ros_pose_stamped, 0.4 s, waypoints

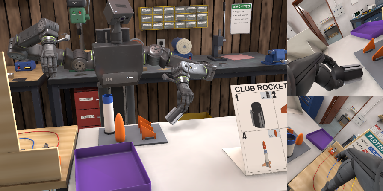R 440 -316 287, 0 0 -100, 100 0 0, 81, tips 13 -10 103, 18 89 104, 3 90 105, -11 90 102, -24 88 86. L 510 214 91, 18 -23 -96, -98 -10 -16, 31, tips 11 -16 104, 20 -60 105, 5 -60 105, -8 -35 48, -18 -35 43. Base. Camera 1682 -209 533, -94 20 -29, 22 97 -3
right_pose: {position: {x: 0.4397, y: -0.3155, z: 0.2866}, orientation: {x: -0.707, y: -0.707, z: 0.001, w: 0.000}}
right_gripper: {position: 0.0806}
right_thumb: {thumb_x: 0.0126, thumb_y: -0.0103, thumb_z: 0.1033}
right_index: {index_x: 0.0177, index_y: 0.0890, index_z: 0.1043}
right_middle: {middle_x: 0.0033, middle_y: 0.0895, middle_z: 0.1052}
right_ring: {ring_x: -0.0105, ring_y: 0.0900, ring_z: 0.1022}
right_little: {little_x: -0.0237, little_y: 0.0879, little_z: 0.0857}
left_pose: {position: {x: 0.5101, y: 0.2141, z: 0.0908}, orientation: {x: 0.728, y: -0.670, z: 0.145, w: 0.023}}
left_gripper: {position: 0.0311}
left_thumb: {thumb_x: 0.0113, thumb_y: -0.0163, thumb_z: 0.1044}
left_index: {index_x: 0.0196, index_y: -0.0601, index_z: 0.1052}
left_middle: {middle_x: 0.0046, middle_y: -0.0601, middle_z: 0.1053}
left_ring: {ring_x: -0.0083, ring_y: -0.0346, ring_z: 0.0475}
left_little: {little_x: -0.0182, little_y: -0.0346, little_z: 0.0430}
base: {forward: 0.0000, left: 0.0000, turn_left: 0.000}

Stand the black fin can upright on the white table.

right_pose: {position: {x: 0.4395, y: -0.3157, z: 0.2866}, orientation: {x: -0.707, y: -0.707, z: 0.001, w: 0.000}}
right_thumb: {thumb_x: 0.0125, thumb_y: -0.0103, thumb_z: 0.1033}
right_index: {index_x: 0.0178, index_y: 0.0890, index_z: 0.1043}
right_middle: {middle_x: 0.0033, middle_y: 0.0895, middle_z: 0.1053}
right_ring: {ring_x: -0.0106, ring_y: 0.0899, ring_z: 0.1022}
left_pose: {position: {x: 0.5204, y: 0.2178, z: 0.0962}, orientation: {x: 0.677, y: -0.730, z: 0.038, w: -0.088}}
left_gripper: {position: 0.0162}
left_thumb: {thumb_x: 0.0156, thumb_y: -0.0461, thumb_z: 0.0952}
left_index: {index_x: 0.0180, index_y: -0.0457, index_z: 0.1012}
left_middle: {middle_x: 0.0045, middle_y: -0.0463, middle_z: 0.1003}
left_ring: {ring_x: -0.0084, ring_y: -0.0347, ring_z: 0.0473}
left_little: {little_x: -0.0176, little_y: -0.0339, little_z: 0.0436}
base: {forward: 0.0000, left: -0.0001, turn_left: 0.000}
